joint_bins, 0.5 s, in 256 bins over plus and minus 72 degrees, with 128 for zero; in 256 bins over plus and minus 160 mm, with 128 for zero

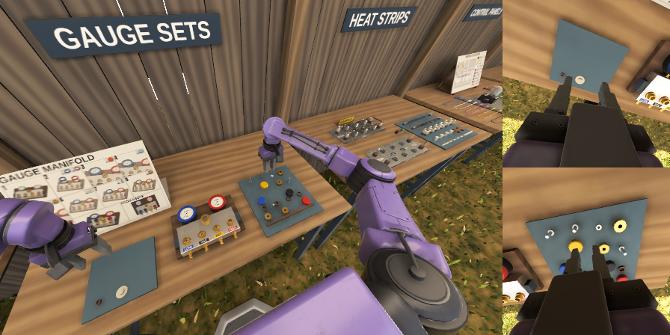R joints 73 50 108 81 -63 -114 64, 577 -318 94, -1 0 -100, 3 -100 0, 24. L joints 128 72 50 121 68 99 -155, 427 305 143, 0 0 -100, 19 -98 0, 50. Torso joints 784. Base. Camera 124 -32 644, 64 -28 -72, -40 -92 0

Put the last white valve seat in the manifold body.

122 124 125 114 118 143 111 65 128 128 128 128 128 128 128 136 128 128 128 128
